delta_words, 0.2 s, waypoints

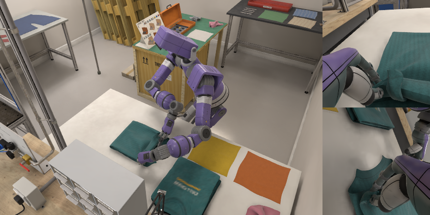R -4 1225 1083, -40 91 8, -20 0 -98, 1, tips 16 41 123, 21 57 125, 4 57 125, -12 52 122. L -119 1224 902, -3 91 40, 100 0 7, 3, tips 16 -40 123, 21 -58 125, 4 -58 125, -13 -53 122. Base. Camera 2067, -1 67 75, 100 2 0

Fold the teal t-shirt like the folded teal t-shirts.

R right 1 near 1 open 3t499495501i500502500m500502500r500507500 L right 1 near 1 close 3t500494498i500505498m501502499r500499500 B500500500
